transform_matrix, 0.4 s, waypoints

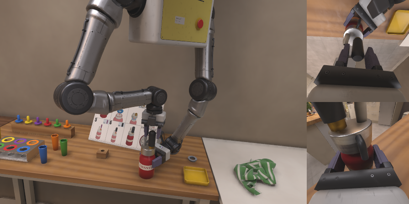R -15 79 82, -9 99 -9, 100 9 0, 73. L -31 79 218, -1 0 -100, -80 -61 0, 42. Base. Camera -625 607 606, 72 -63 -29, -64 -77 7
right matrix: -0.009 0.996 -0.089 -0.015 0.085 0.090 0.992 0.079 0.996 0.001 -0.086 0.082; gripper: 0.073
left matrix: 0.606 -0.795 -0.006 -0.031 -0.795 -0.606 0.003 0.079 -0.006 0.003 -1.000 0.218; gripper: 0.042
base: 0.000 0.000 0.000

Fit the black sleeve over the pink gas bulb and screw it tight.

right matrix: -0.011 0.995 -0.096 -0.015 0.091 0.097 0.991 0.079 0.996 0.002 -0.092 0.081; gripper: 0.060
left matrix: 1.000 -0.010 -0.004 -0.030 -0.010 -1.000 0.000 0.080 -0.004 0.000 -1.000 0.218
base: 0.000 0.000 0.001
